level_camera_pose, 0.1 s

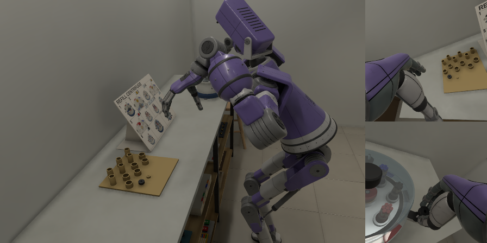R 221 565 1945, 0 100 0, -57 0 82, 18, tips 15 29 124, 24 61 126, 6 62 126, -10 43 56. L -26 391 865, 0 100 0, 99 0 11, 96, tips 15 12 123, 21 -106 124, 4 -106 125, -13 -107 122. Base. Camera 731, -3 45 89, 100 7 0
R555641736500600500443500582018t500500500i500500500m500500500r500500500 L494598466500600500599500511096t500500500i500500500m500500500r500500500 B500500500

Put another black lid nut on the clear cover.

R555643736500600500443500582003t503517495i498489496m500495498
